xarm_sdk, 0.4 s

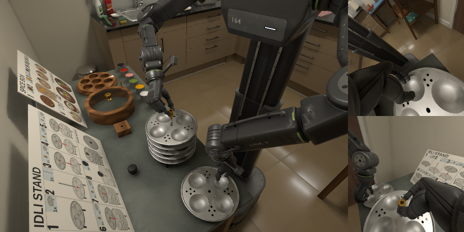R 420 -84 201, -19 54 -82, 94 34 0, 8, tips 13 21 105, 13 46 106, 5 38 53, -8 36 47, -18 35 43. L 397 141 44, 30 -1 -95, 95 -3 31, 26, tips 13 -20 104, 20 -58 105, 5 -59 105, -9 -34 55, -18 -33 50. Base. Camera 746 297 632, -50 -55 -67, -72 69 -2
right.set_servo_cartesian([420.1, -84.5, 201.1, 179.7, -35.1, 110.2])
right.set_gripper_position(87)
right.move_thumb(13.2, 21.1, 104.7)
right.move_index(13.5, 46.0, 105.9)
right.move_middle(5.3, 37.9, 53.0)
right.move_ring(-8.3, 35.8, 47.3)
right.move_little(-18.4, 34.8, 43.1)
left.set_servo_cartesian([396.9, 140.7, 44.0, 162.2, 0.2, 88.0])
left.set_gripper_position(273)
left.move_thumb(12.8, -20.2, 104.2)
left.move_index(19.9, -58.5, 104.9)
left.move_middle(4.9, -58.9, 105.0)
left.move_ring(-8.6, -33.8, 55.5)
left.move_little(-18.1, -32.6, 49.9)
base.move(0.0, 0.0, 0.0)

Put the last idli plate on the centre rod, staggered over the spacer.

right.set_servo_cartesian([421.6, -85.2, 195.6, 179.7, -35.1, 110.2])
right.set_gripper_position(0)
right.move_thumb(14.1, 34.2, 101.6)
right.move_index(15.8, 33.5, 100.7)
right.move_ring(-8.4, 35.0, 47.9)
right.move_little(-18.1, 34.8, 43.3)
left.set_servo_cartesian([385.5, 139.5, 61.0, 162.3, 0.2, 89.0])
left.set_gripper_position(272)
left.move_thumb(12.7, -20.2, 104.2)
left.move_index(19.8, -58.8, 104.9)
left.move_middle(5.0, -59.1, 104.9)
left.move_ring(-8.6, -33.0, 54.5)
left.move_little(-17.9, -32.6, 50.0)
base.move(-0.2, -0.1, 0.0)
